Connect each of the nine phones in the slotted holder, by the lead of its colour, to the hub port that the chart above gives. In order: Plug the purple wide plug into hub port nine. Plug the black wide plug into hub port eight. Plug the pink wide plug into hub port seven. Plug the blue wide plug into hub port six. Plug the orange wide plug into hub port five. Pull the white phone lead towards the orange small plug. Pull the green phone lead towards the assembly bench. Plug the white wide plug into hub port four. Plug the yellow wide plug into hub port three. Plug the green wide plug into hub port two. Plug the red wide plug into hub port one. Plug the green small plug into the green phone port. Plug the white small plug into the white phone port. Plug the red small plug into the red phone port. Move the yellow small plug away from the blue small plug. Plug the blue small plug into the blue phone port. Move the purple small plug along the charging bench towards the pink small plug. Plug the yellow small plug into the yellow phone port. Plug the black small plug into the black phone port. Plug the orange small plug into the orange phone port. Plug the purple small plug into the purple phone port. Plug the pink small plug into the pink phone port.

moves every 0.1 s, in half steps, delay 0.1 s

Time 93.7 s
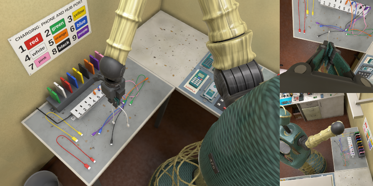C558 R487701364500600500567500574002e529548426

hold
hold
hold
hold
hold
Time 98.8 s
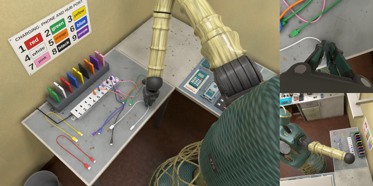C558 R533776409498600508597500523013e542620473

R500484498
R500472498
R500464498500500500539e485454485
R502458498e485444483
R500456500e486444479
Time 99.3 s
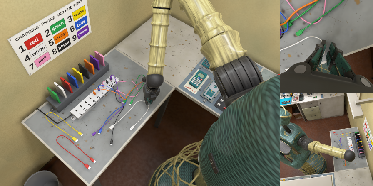C558 R533768409498600508597500523027e539610470

R500460498
R500470498
R502480500
R500490500
R500496500
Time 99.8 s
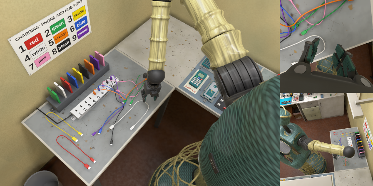C558 R533761409498600508597500523052e537600466

hold
hold
R500488500
R500474502
R499456514500504498500
R497444530500514498500
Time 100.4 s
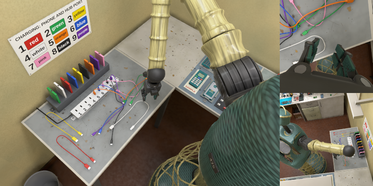C558 R533757409498600508598500522052e535592462

R496448550501532494500
R494462564503550490500
R494476568503558490500
R494486570505562490500
R494490566507560491500
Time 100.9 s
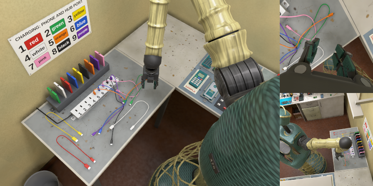C558 R532747425508599508598493482052e532572449

R496492564509558491500
R495496558509554493500
R493500554511550493500e423498435
R494504550511546493500e449506461
R494506548511544493500e499512508
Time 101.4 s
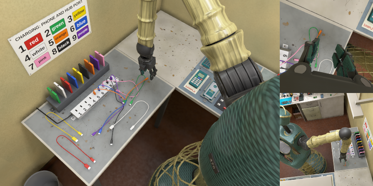C558 R530746441520597510576491435052e515569435

R493510552513550493500e531518541
R493518556515554493500e528528547
R491536559517552493500
R487552559514546495500
R490564547510530497500
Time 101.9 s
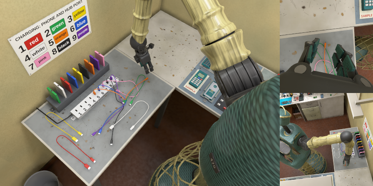C558 R528752457531595509537497407052e520580447

R497568532e484570527
R501554514502502500500
R500534502
R500512498
R501500494
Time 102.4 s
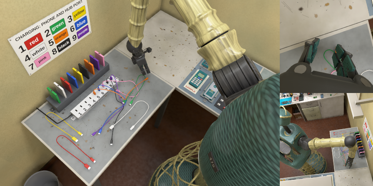C558 R527767463533594509528499404052e517592451

hold
hold
hold
hold
R503500494
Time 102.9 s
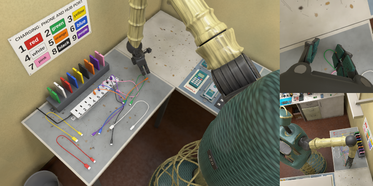C558 R527766463533594509528500404052e515591449

R503500494
hold
hold
hold
hold
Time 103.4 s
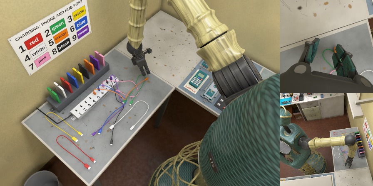C558 R527766462533594510529500404052e516592450

hold
hold
hold
hold
hold
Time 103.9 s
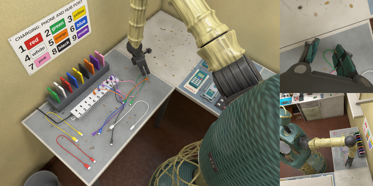C558 R527767463533594509528499404052e516592450

R501500494500500500463
R501508494500502500500
R501518492502506500500
R499526494502510500500
R496530496500508500500
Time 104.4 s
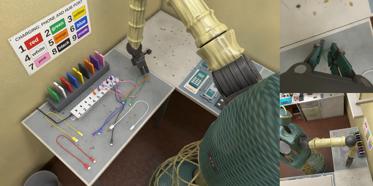C558 R527769462533594509526500403015e515595451

R500530498e512534523
R500524500500502502500
R500516502
hold
R498504498500500500492
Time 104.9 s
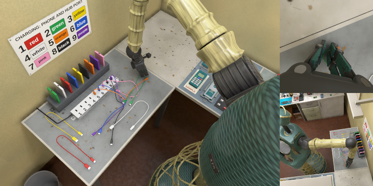C558 R527775461533594508522500403015e516600454

R500504498500500500492
R500504500500500500493
R498502500500500500495
R500502500
hold
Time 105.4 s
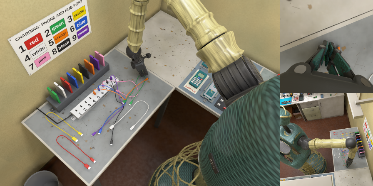C558 R526775461533594507522499403002e517601454

hold
hold
hold
hold
R503500506
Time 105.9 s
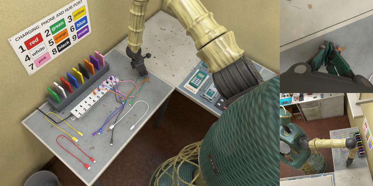C558 R526775461533594507522500403002e516601454

R509496517
R517492530
R526486542
R531478555
R537472563
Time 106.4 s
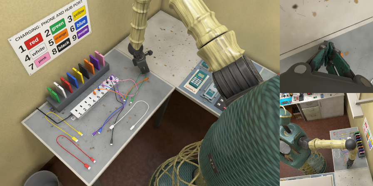C558 R531773469533594507522499403002e523598458

R541468564e548476520
R541464564e549474518
R543460562e545472514
R543456558e541470510
R544450552e528470500
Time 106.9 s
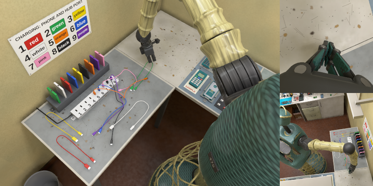C558 R542764487533594507522499403002e536590462

R544444546e515466491
R543440538e511464487
R539434532e513464487
R540428524e515462487
R537426517e517466489
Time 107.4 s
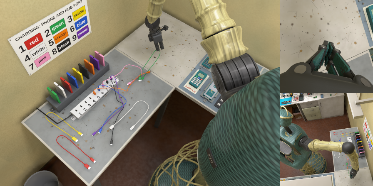C558 R553749500533594507522499403001e538575455

R531434509e518476496
R524442502e516488499
R518458498e513502509
R510476497e510518519
R504490498e512528527
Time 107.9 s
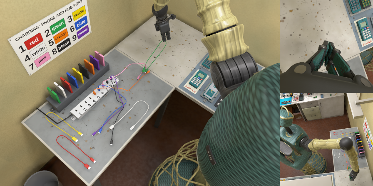C558 R559734503533594507522500403001e538564448

Re513534531
hold
hold
hold
hold
